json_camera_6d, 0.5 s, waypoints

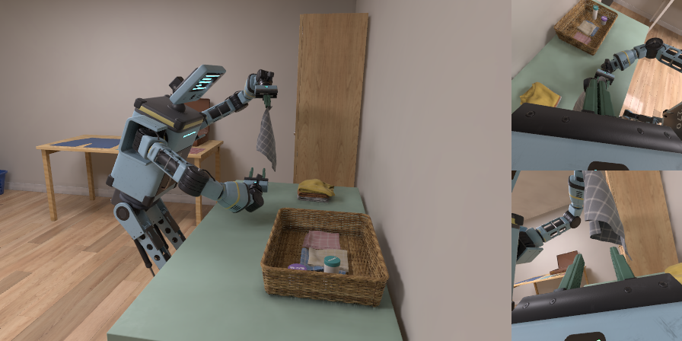R 11 1 1764, 10 -66 74, 99 6 -8, 46. L 60 -320 1811, 8 81 -58, -99 1 -11, 2. Base. Camera 622, 1 -97 -25
{"right": {"position": [0.011, 0.001, 1.764], "rotation": [-0.010, -0.748, -0.663, 0.995, 0.061, -0.084], "gripper": 0.046}, "left": {"position": [0.060, -0.320, 1.811], "rotation": [0.081, -0.583, -0.809, -0.994, 0.015, -0.110], "gripper": 0.002}, "base": [0.000, 0.000, 0.000]}

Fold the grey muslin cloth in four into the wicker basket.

{"right": {"position": [0.008, -0.050, 1.824], "rotation": [0.165, -0.734, -0.659, 0.984, 0.168, 0.060], "gripper": 0.049}, "left": {"position": [0.060, -0.320, 1.811], "rotation": [0.082, -0.583, -0.808, -0.994, 0.015, -0.111], "gripper": 0.001}, "base": [0.000, 0.000, 0.000]}
